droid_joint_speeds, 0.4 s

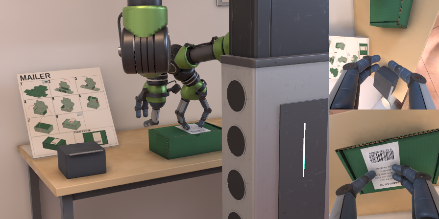R joints -19 15 63 -38 -92 -62, 530 -142 88, 8 0 -100, 8 100 1, 35, tips 0 -27 145, 12 25 146, -12 25 146. L joints -29 -12 105 0 -92 31, 434 78 153, 65 2 -76, -76 -2 -65, 17, tips 0 18 145, 12 -17 146, -12 -17 147. Torso joints 806. Base. Camera -983 707 492, 88 -43 -20, -45 -89 -3

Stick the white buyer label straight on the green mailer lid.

[-0.04, -0.23, 0.47, -0.01, -0.18, -0.08, 0.71, 0.000, 0.000, 0.000, 0.000, 0.003, 0.002, 0.000, 0.000, 0.000, -0.01, -0.02, 0.02, 0.00, 0.00, 0.01, 0.86, 0.000, 0.000, 0.000, 0.000, 0.000, 0.000, 0.000, 0.000, 0.000, 0.000, 0.000, 0.000, 0.000]
